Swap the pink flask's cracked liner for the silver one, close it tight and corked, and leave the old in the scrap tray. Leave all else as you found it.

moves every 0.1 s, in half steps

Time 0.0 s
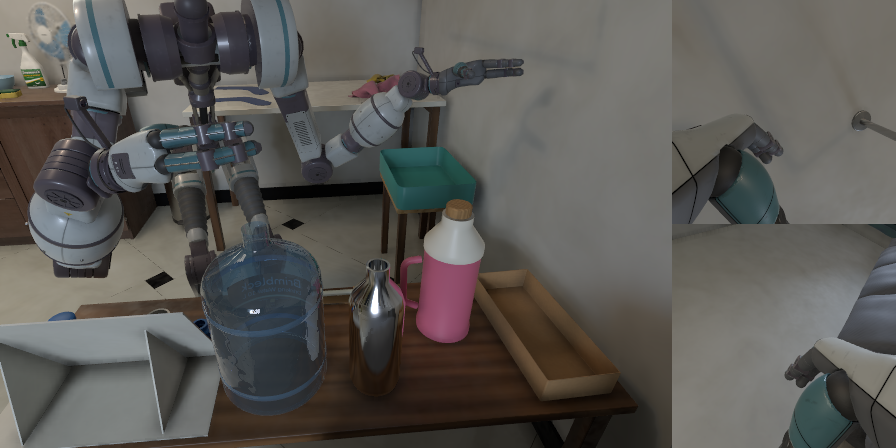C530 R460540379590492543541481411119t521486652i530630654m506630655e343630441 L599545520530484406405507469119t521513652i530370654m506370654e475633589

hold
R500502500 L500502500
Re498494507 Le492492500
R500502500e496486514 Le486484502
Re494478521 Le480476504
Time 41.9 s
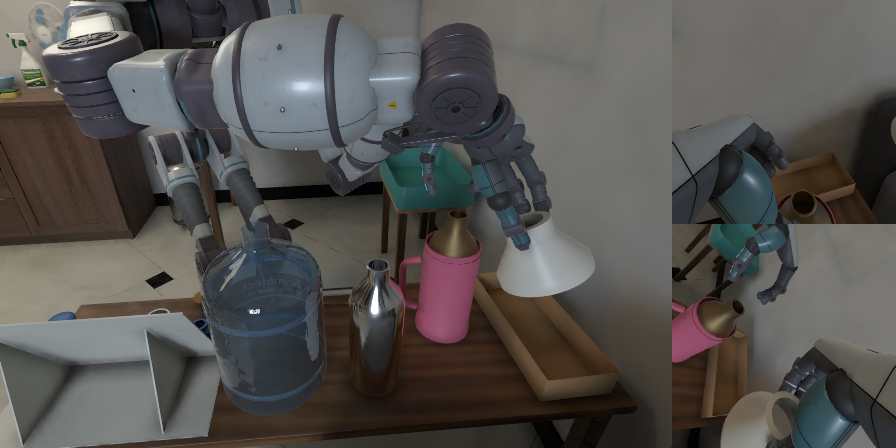C530 R561570367541587474554500584055t520519653i530595655m505594654e420525384 L556588432507590457401500486068t522487653i530399655m506399655e502619532

L508544479t500496500i500505500m500505500
L507552475t500496500i500505500m500505500
L506548477t500496500
L503536482i500503500m500504500e492506509
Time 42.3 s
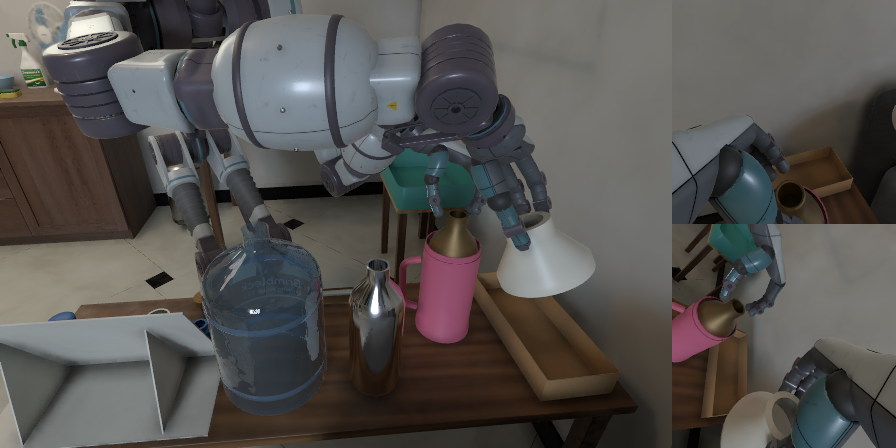C530 R561571367541588474554500584055t520519653i530595655m505594654e420525384 L557597428506590457401499485058t522482653i530404655m506404655e498621533

L502524487t500496500i500505500m500505500e498502507
L502518491t500496500i500505500m500505500
Lt500496500i500505500m500505500
Lt500496500i500505500m500505500
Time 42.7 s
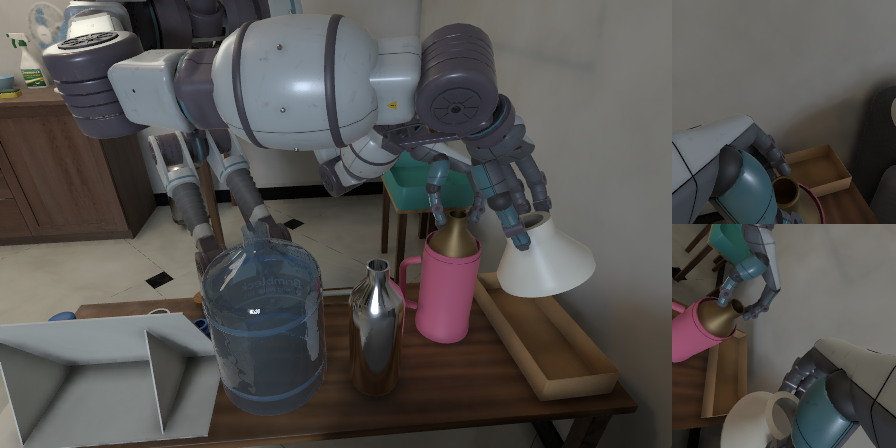C530 R561571367541588474554500584055t520519653i530595655m505594654e420525384 L558600426506590456401499485046t522477653i530411655m506411655e498621534

L500500500t500495500i500505500m500505500
Lt500495500i500505500m500505500
Lt500495500i500505500m500505500
Lt499495500i500505500m500505500
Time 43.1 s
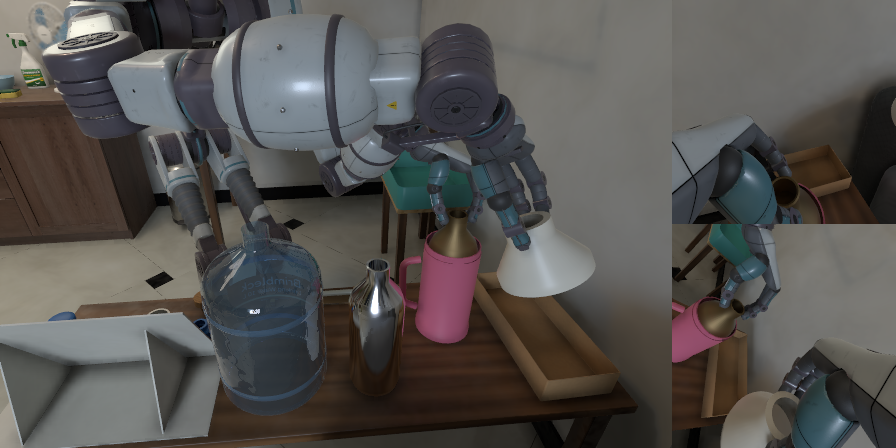C530 R561571367541588474554500584055t520519653i530595655m505594654e420525384 L558601426506590456401499485036t522473654i530416655m506416655e498621534

Lt500495499i500503499m500501499
Lt501488497i500507498m500503498
Lt501481496i500510497m500505498
Rt503525496 Lt501483496
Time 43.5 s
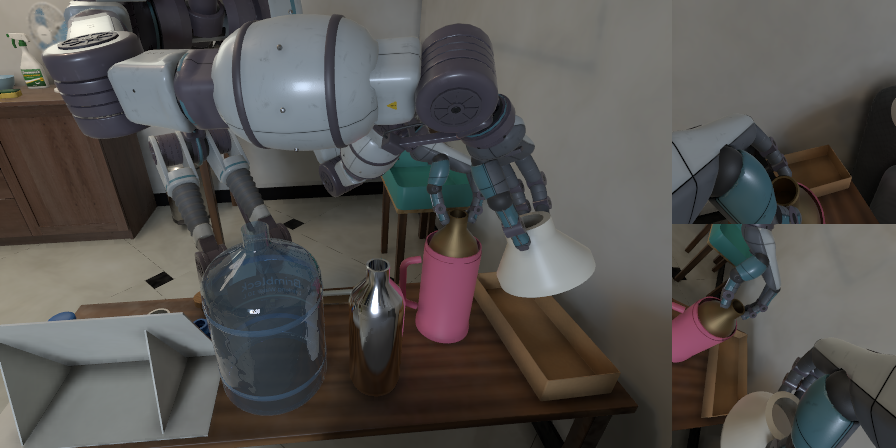C530 R561571367541588474554500584055t521519653i530595655m505594654e420525384 L558601426506590456401500485034t522470653i530417655m505416654e498621534

Lt501482496i500512497m501507498
hold
hold
L500490500
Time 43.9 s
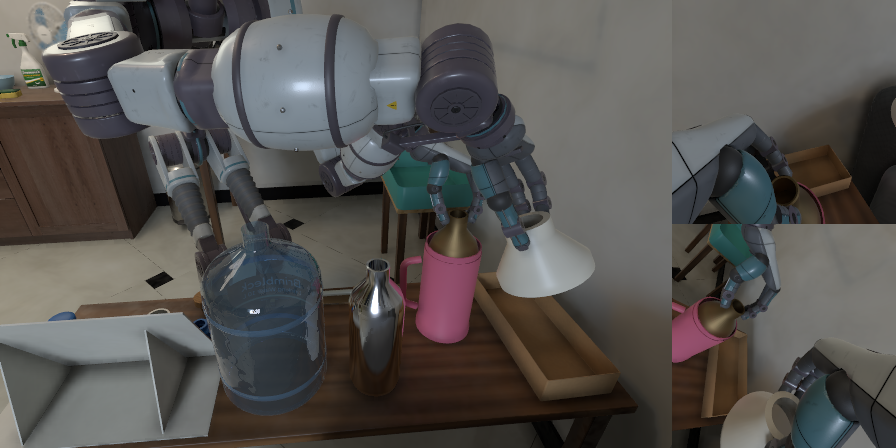C530 R561571367541588474554500584055t521519653i530595655m505594654e420525384 L558601426506590456401499485034t521470653i530417655m506416654e498621534

L500478500
L500466500
L498458501
L499444502
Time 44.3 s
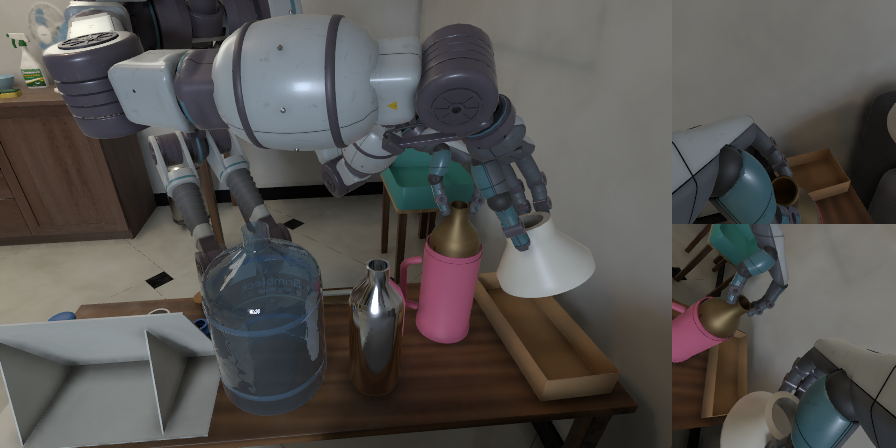C530 R561571367541588474554500584055t521519653i530595655m505594654e420525384 L557594426506590456401499485034t521470653i530417655m506416654e499620531

L499432502e528480467
L500412500e536470454
L500402500t503482496e542464444
L500406500e538464445
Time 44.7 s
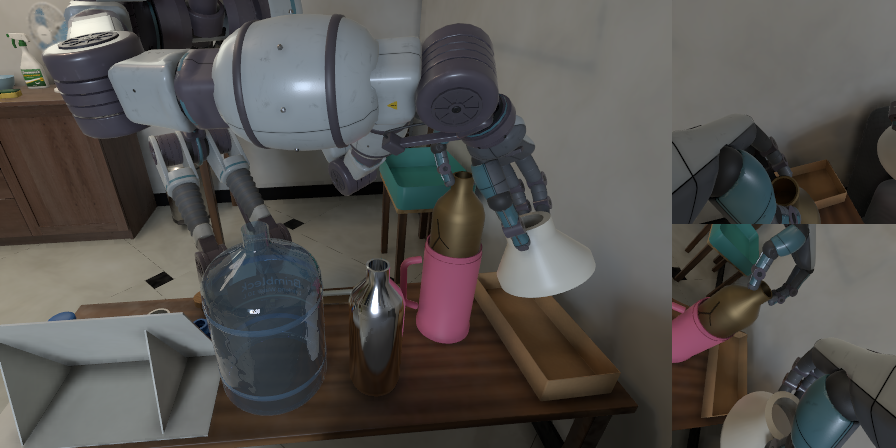C530 R561571367541588474554500584055t521519653i530595655m505594654e420525384 L558577426506590456401499485034t521470653i530417655m506416654e506614522

L500424500
L500434500e510474449
L500434500e459486416
L500428500e413486382
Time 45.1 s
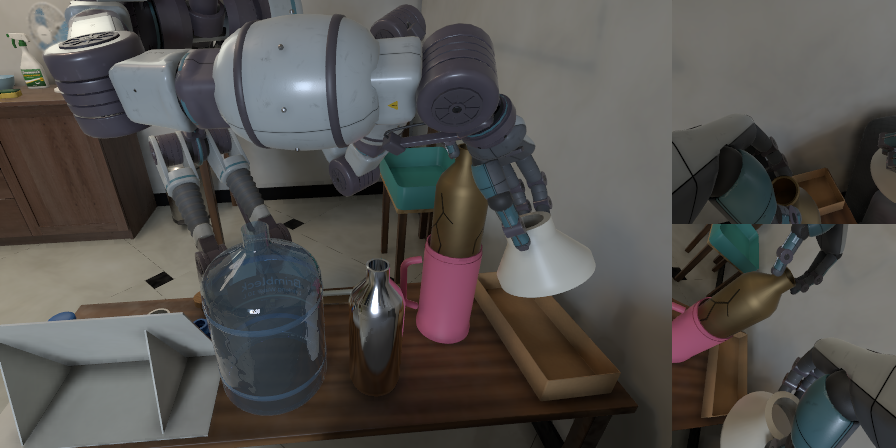C530 R561571367541588474554500584055t521519653i530595655m505594654e420525384 L558565426506590456401499485034t522470653i530417655m506416654e506609509

L498424499499498498500e403474370
L498422501e418458376
L502408501e429436371
L510390499502496499500e444410366
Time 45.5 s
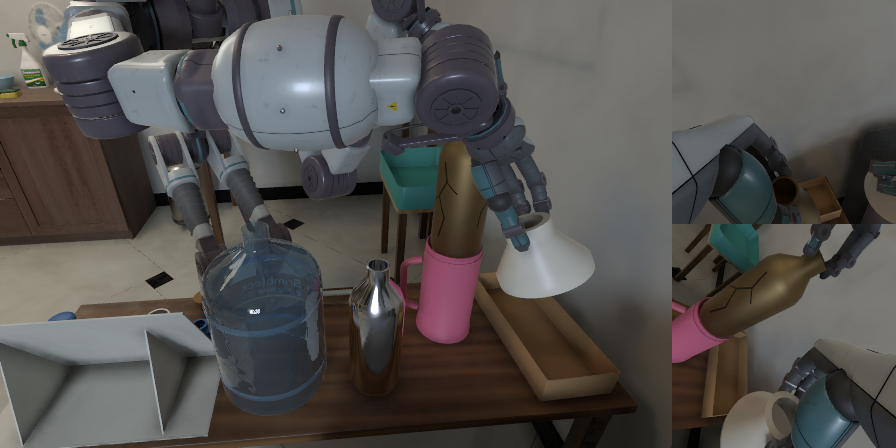C530 R561571367541588474554500584055t521519653i530595655m505594654e420525384 L558546426506589455401499485034t522470653i530417655m506416654e489601483

L539404484502492499500e500412406
L576438469504486499500e565436466
L608486464504480499500e612470525
L616518464501480498500e613488550
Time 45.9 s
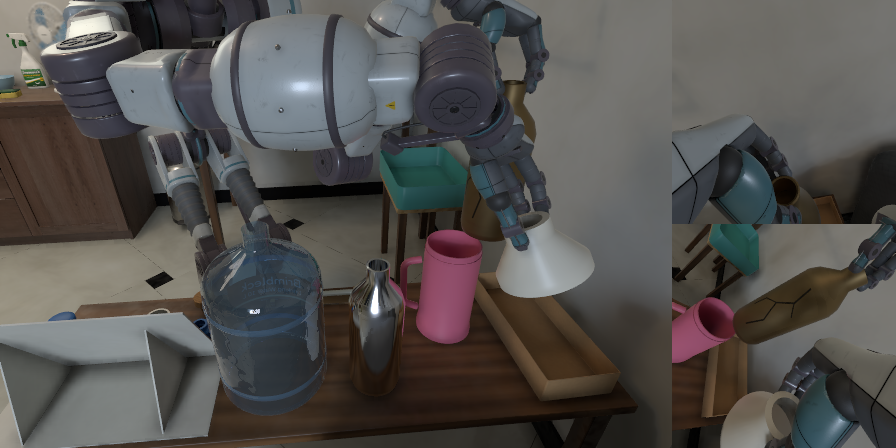C530 R561571367541587474554500584055t521519653i530595655m505594654e420525384 L574536420510591459403499474034t522470653i530417655m506416654e498586473

L611546465502480499500e576500544
L600558464500480500500e534500523
L588572466499480498500e511506516
L581584470499480498500e503514516
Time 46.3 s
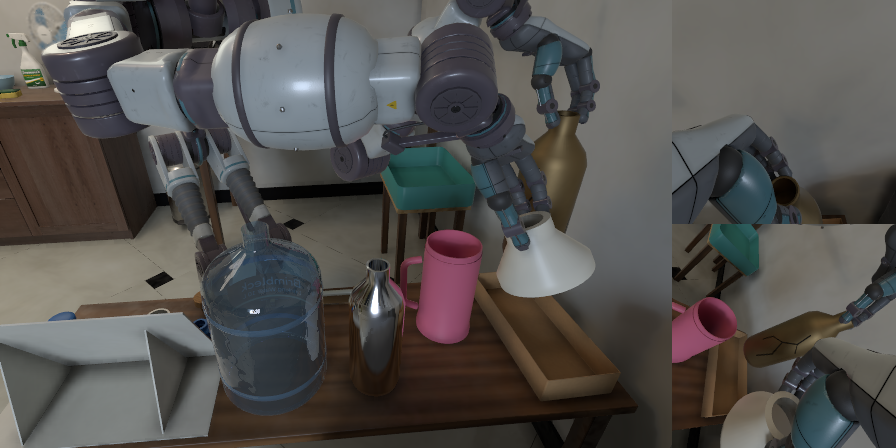C530 R561570367541587474554500584055t521519653i530595655m505594654e420525384 L595549413515591462408499461033t522470653i530417655m506417654e509586479

L574598476499482498500
L565604481499482498500
Rt501525496m501492498 L550608485500484500500t503482496i499512497
L532606488500486500500
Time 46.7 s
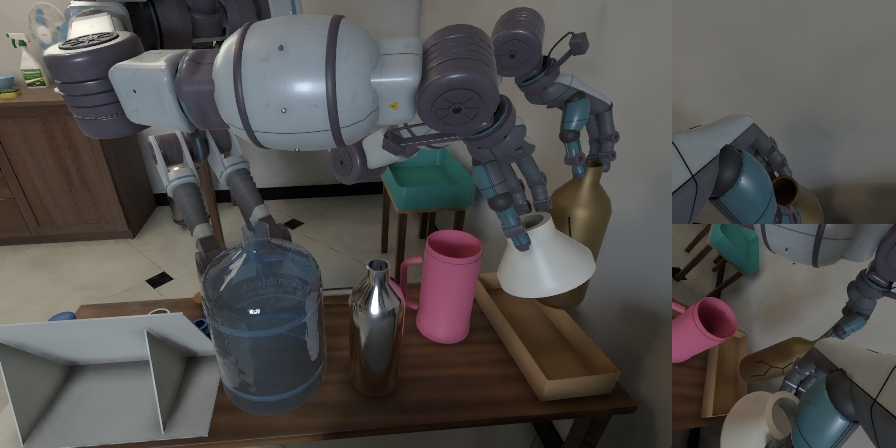C530 R561571367541588474554500584055t521519653i530595655m506594654e420525384 L607571410519592465413499451033t522470653i530417655m506417654e508589482

L517588493499490498500
L508562498499494498500
L502532501
hold
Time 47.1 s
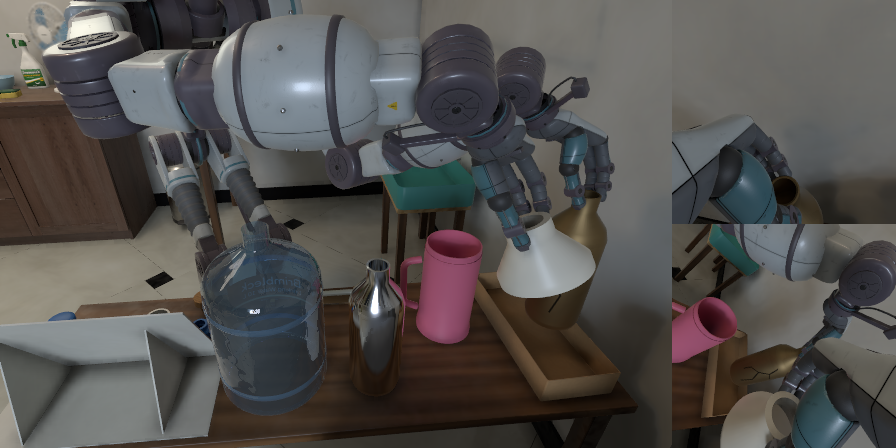C530 R561571367541588474554500584055t521519653i530595655m506594654e420525384 L609583409520592466415499447033t523471653i530417655m506417654e505593484

L498498501
hold
L498500501
L496514501502500499500e502506508
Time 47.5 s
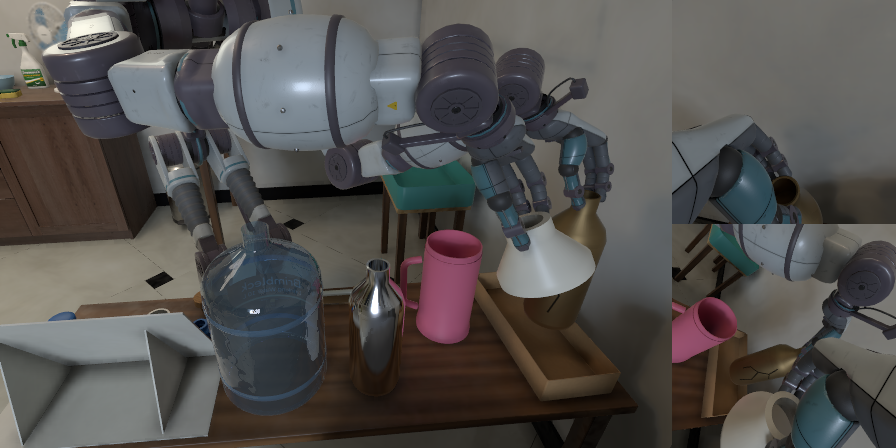C530 R561571367541588474554500584055t521519653i530595655m506594654e420525384 L609583409521592466415499447033t523471653i530417655m506417654e505594484

L494534500504500501500e500512513
L494560500504500501500e507522531
L498576499e521528550
L501572502e529524556
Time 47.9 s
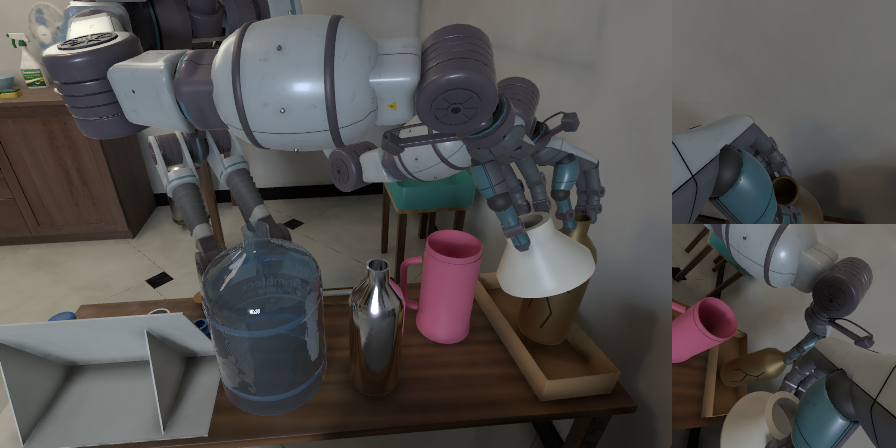C530 R561571367541588474554500584055t521519653i530595655m506594654e420525383 L608596409521593468415501447033t523471653i530417655m506417654e507598490

L501552502e529514548
L498528501e525506534
L496520501e519504523
L498510501e512502513
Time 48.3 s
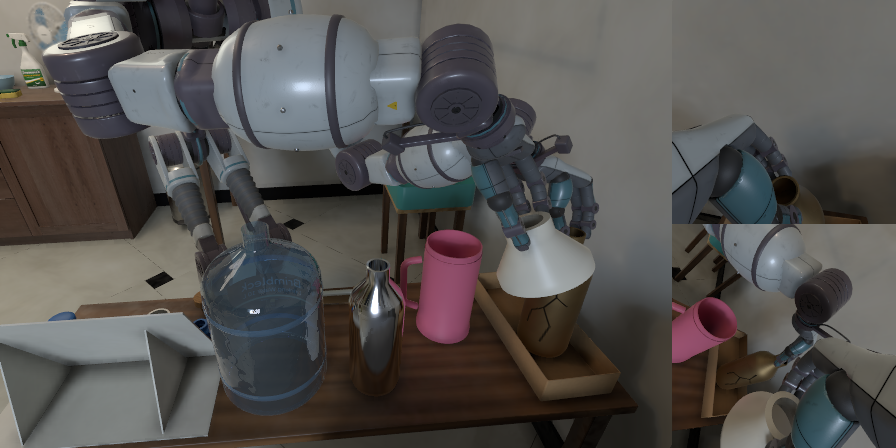C530 R561571367541588474554500584055t521519653i530595655m506594654e420525384 L608603409521592468415501447033t523471653i530417655m506417654e512600498

hold
hold
L500500500t501485497i499510498m500505499e507498504
L500502500t500494499i500504499m500502499e513496509
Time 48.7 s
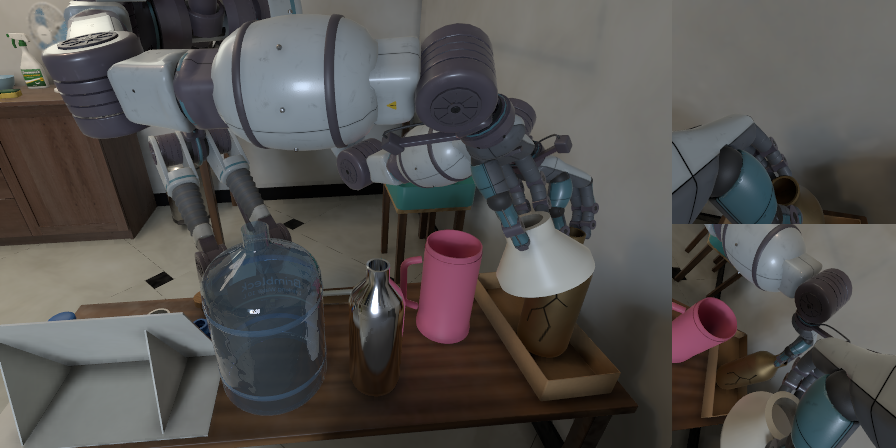C530 R561571367541587474554500584055t521519653i530595655m506594654e420525384 L608603409521592468415501447034t523471653i530417655m506417654e513600499

Lt500501500i500499500m500499500e510498507
hold
Lm500499500
L500498500t500501500i500499500m500499500
L500484500t500502500i500498500m500498500e516490504
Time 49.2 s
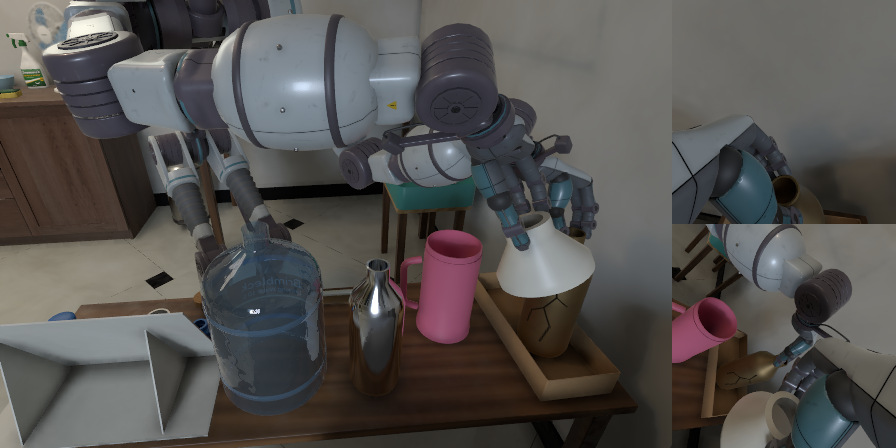C530 R561571367541588474554500584055t521519653i530595655m506594654e420525384 L608603409521592468415501447037t523473653i530415655m506415654e514600500

L498464501e523484501
L492432500500504500500t500504500i500495500m500495500e524480495
L476416497500512500500t499507500i500491500m500492500
L441424492498524499500t499509500i500490500m500489500
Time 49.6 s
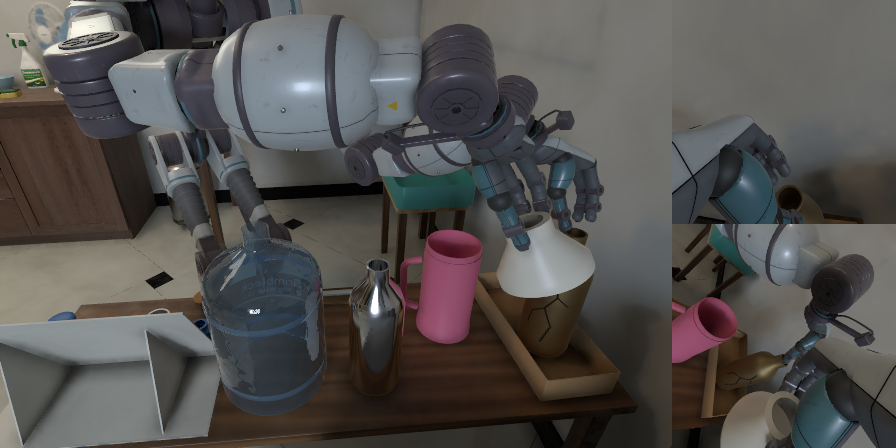C530 R561571367541588474554500584055t521519653i530595655m506594654e421525384 L606591409520592467413501450047t523477653i530409655m506410654e518596500

L405450488496534501500t499510500i500490500m500489500
L381476487496540501500t499508500i500492500m500491500e481536535
L377486486496540501500e498530551
L378496488496538501500t500502500e508524556
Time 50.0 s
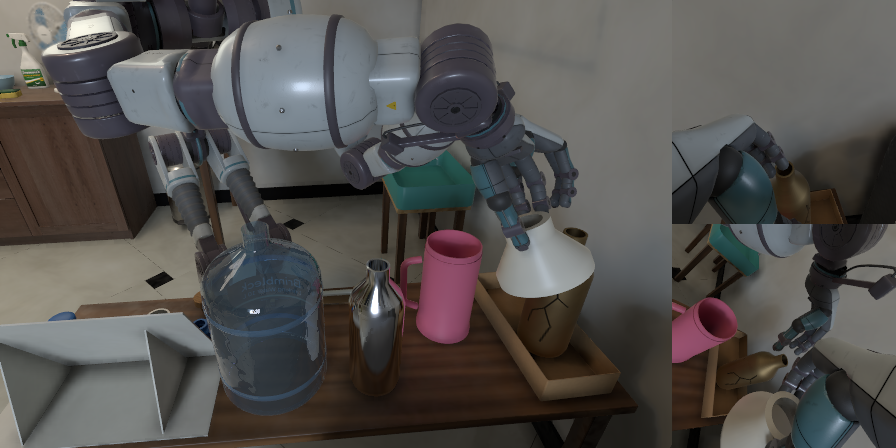C530 R561571367541588474554499584055t521519653i530595655m506594654e420525384 L584583406511591461404501474069t521487653i530398655m506398654e515602507

L377500486496536501500e508520550
L375502487497536503500e497522538
L375502485497538503500e480524525
L375502485499536502500e471524515
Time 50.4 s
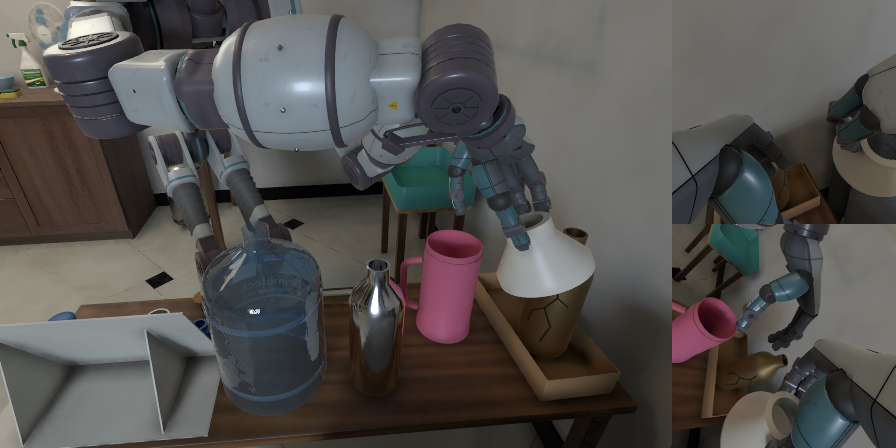C530 R561571367541588474554500584055t521519653i530595655m506594654e421525384 L562583403502590457400500495070t522488653i530397655m506397654e514607515

L375502485499536502500e467524510
L377502484497534503500e469520509
L378506482496534501500e492510515
L385514478496532501500e506504519
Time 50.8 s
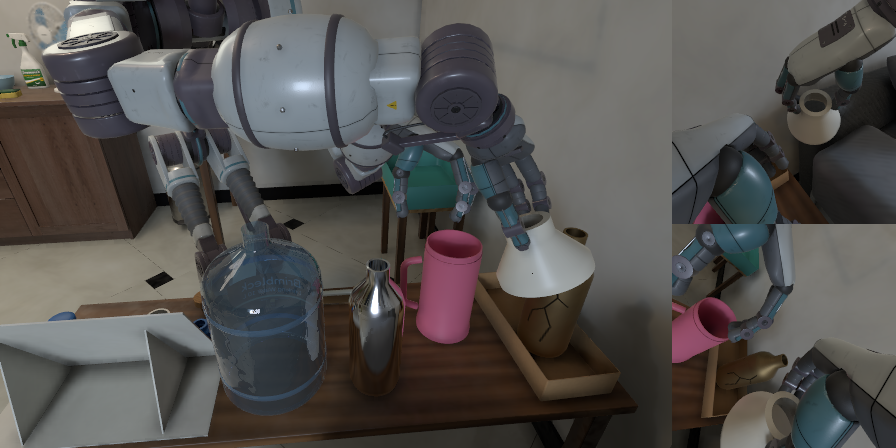C530 R561571367541588474554500584055t521519653i530595655m506594654e421525384 L536583400492590456402500519070t522488653i530397655m506397654e510610517

L399524476499530502500e498508513
L429528477499522502500e487510506
L461530480499514502500
L484520488
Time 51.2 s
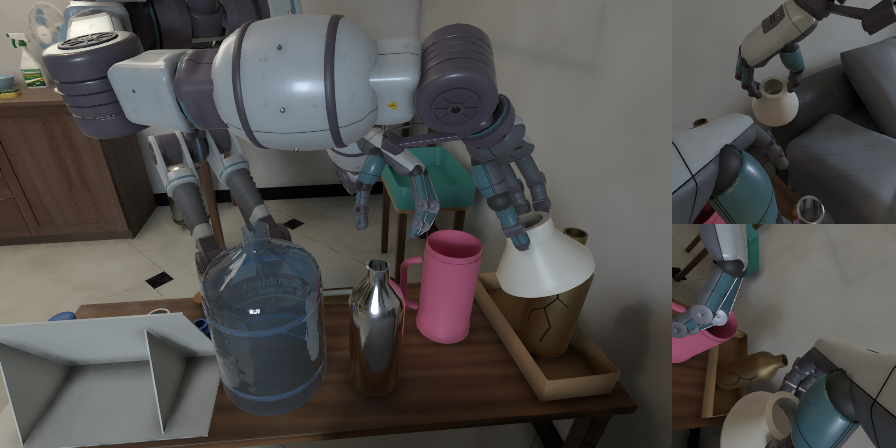C530 R561571367541588474554500584055t521519653i530595655m506594654e420525384 L518587395484589458407501537070t522488653i530397655m506397654e509612519

hold
L500502500
hold
hold
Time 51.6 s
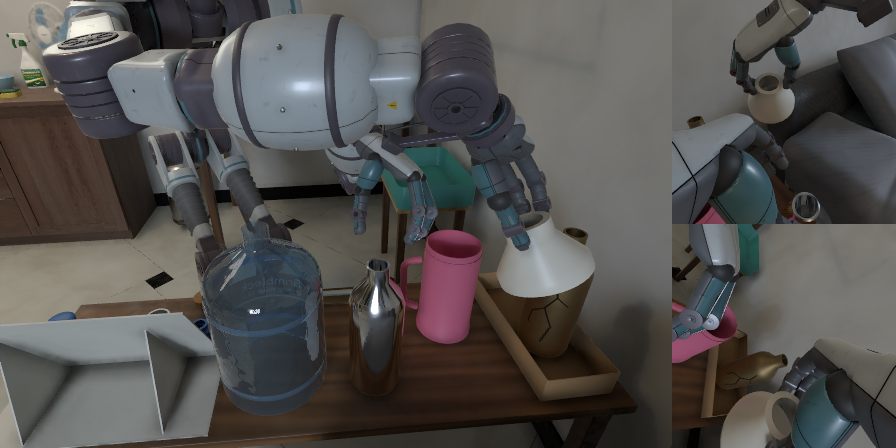C530 R561571367541587474554500584055t521519653i530595655m506594654e420525384 L517589394483589457408500538070t522488653i530397655m506397654e508612519

hold
L498514494t500496500i500503500m500503500
L495532489500502500500t500495500i500504500m500505500
L491548482t500495500i500504500m500505500
L489552478t500496500i500505500m500505500
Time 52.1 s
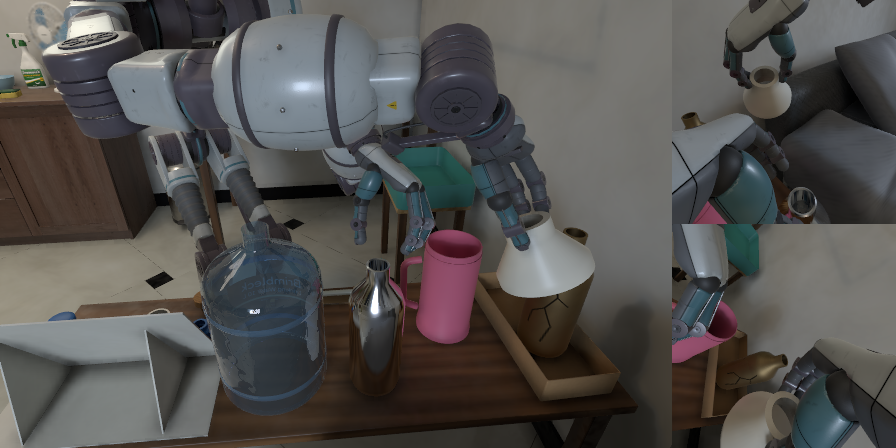C530 R561571367541588474554500584055t521519653i530595655m506594654e420525384 L516595392482589458408500539062t522483654i530400655m506401655e506614520

L492546479t500496500i500504500
L494534485t500496500i500505500m500504500e492506507
L497522488t499496500i500506500m500505500e497502505
L498516492t499496500i500506500m500505500e499502502
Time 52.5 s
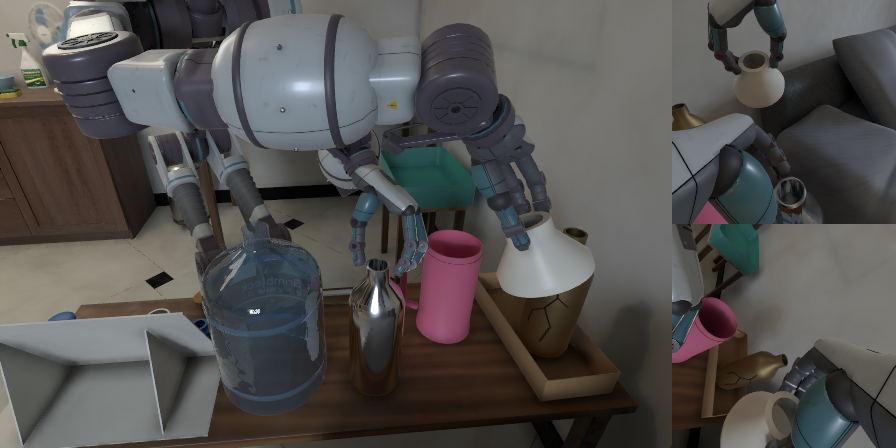C530 R561571367541588474554500584055t521519653i530595655m506594654e420525384 L514602388482589458408500539053t522479654i530406655m506406654e504615521

Lt500496500i500507500m500505500
Lt500495500i500507500m500505500
L500498500t500495500i500507500m500505500
Lt500495500i500507500m500505500
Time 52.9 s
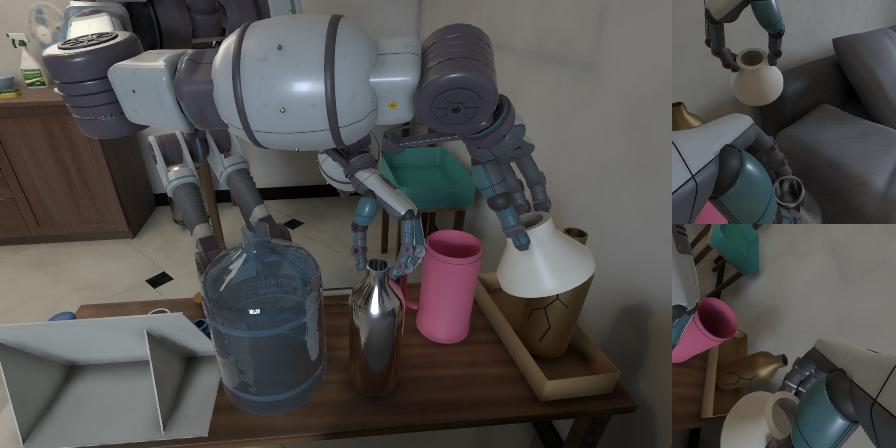C530 R561571367541588474554500584055t521519653i530595655m506594654e420525384 L514604388482589458408500539040t521474654i530415655m506413654e504615521

Lt500500499i500502500m500505500
Li500501499m500505500
Lm500505500
Lm500505500
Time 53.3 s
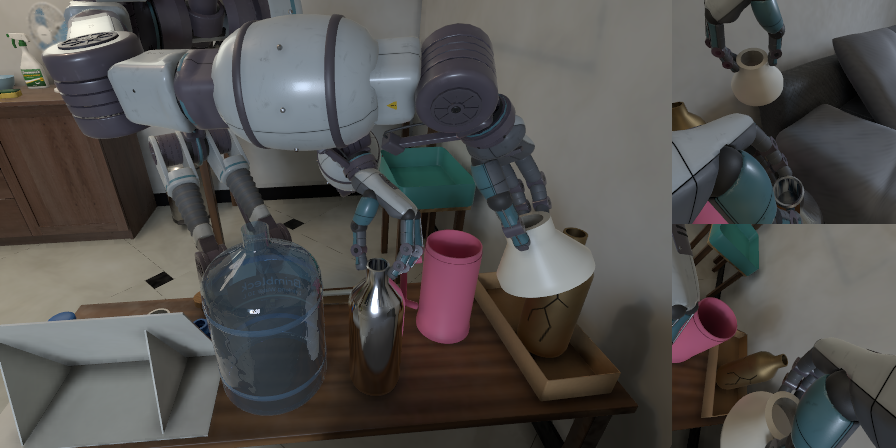C530 R561571367541588474554500584055t521519653i530595655m506594654e420525384 L514604388482589458408500539037t521475653i530416655m506420655e504615521

Lt500499500m500505500
Lt501495500i500503500m500500499
Lt501488499i499507499m500501499
Lt501485498i499508498m500502498
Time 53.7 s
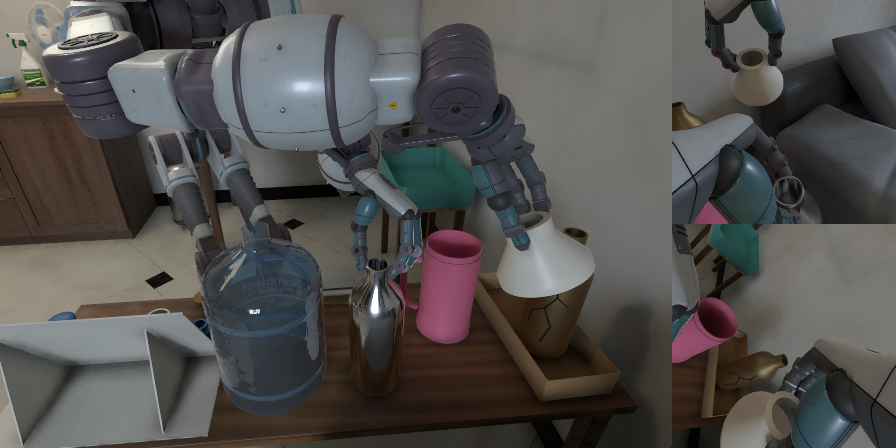C530 R561571367541588474554500584055t521519653i530595655m506594654e420525384 L514604388483589458408500539035t521474653i530416655m506420654e504615521

Lt501488498m500504499
Lt501487498i500510498m500506499
hold
L500490500
